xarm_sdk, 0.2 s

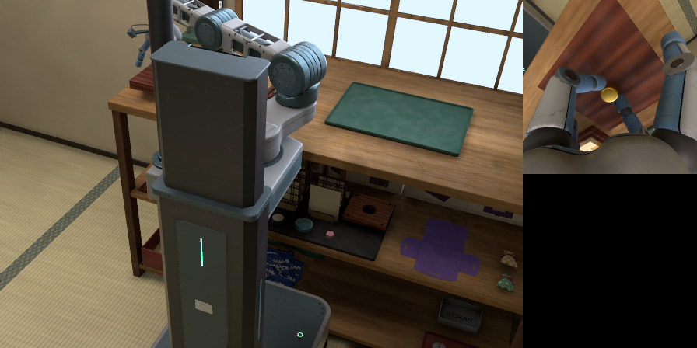R 407 446 863, 0 0 -100, 100 0 0, 22, tips 0 -21 155, 98 0 155, 0 20 155, -101 0 154. Base. Camera -1109 -482 1737, 75 29 -59, 38 -92 3
arm.set_servo_cartesian([407.5, 445.8, 863.0, 179.9, -0.2, 89.9])
arm.set_gripper_position(115)
arm.move_thumb(0.0, -21.0, 154.7)
arm.move_index(98.2, 0.0, 155.2)
arm.move_middle(0.0, 19.8, 155.1)
arm.move_ring(-100.9, 0.0, 154.4)
base.move(0.0, 0.0, 0.0)

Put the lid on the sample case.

arm.set_servo_cartesian([420.0, 426.4, 885.8, 179.9, -0.2, 89.4])
arm.set_gripper_position(37)
arm.move_thumb(0.0, -10.2, 149.7)
arm.move_index(97.3, 0.0, 155.6)
arm.move_middle(0.0, 3.1, 145.7)
arm.move_ring(-98.7, 0.0, 155.4)
